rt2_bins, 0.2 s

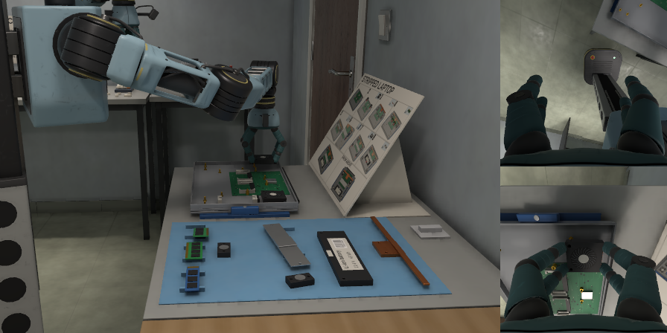R 538 8 53, 0 0 -100, 93 -37 0, 46, tips 19 -30 131, 19 33 131, -19 32 131, -19 -31 131. L 239 224 306, 0 0 -100, 0 -100 0, 112, tips 19 66 131, 19 -66 131, -19 -66 131, -19 66 131. Base. Camera -106 -1209 427, 43 86 -28, 90 -44 0

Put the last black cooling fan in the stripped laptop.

0 127 128 125 128 128 128 183 128 128 128 128 128 128 128 128 128 128 128 128 128 128 128 128 128 128 0 128 128 128 128 128 128 128 128 128 128 128 128 128 128 128
